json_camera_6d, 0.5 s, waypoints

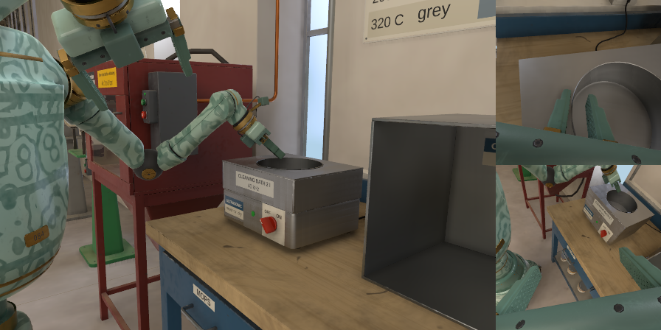R -139 -109 491, 8 46 89, 90 -41 13, 110. L 89 -34 1080, 72 63 29, 21 21 -96, 22. Camera 358, 0 -98 -18
{"right": {"position": [-0.139, -0.109, 0.491], "rotation": [-0.422, -0.789, 0.446, 0.903, -0.410, 0.129], "gripper": 0.110}, "left": {"position": [0.089, -0.034, 1.080], "rotation": [0.665, -0.747, -0.018, 0.206, 0.206, -0.957], "gripper": 0.022}}

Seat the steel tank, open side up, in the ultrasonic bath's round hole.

{"right": {"position": [-0.139, -0.110, 0.492], "rotation": [-0.422, -0.789, 0.446, 0.903, -0.411, 0.128], "gripper": 0.110}, "left": {"position": [0.080, -0.058, 1.074], "rotation": [0.664, -0.747, -0.016, 0.207, 0.204, -0.957], "gripper": 0.061}}
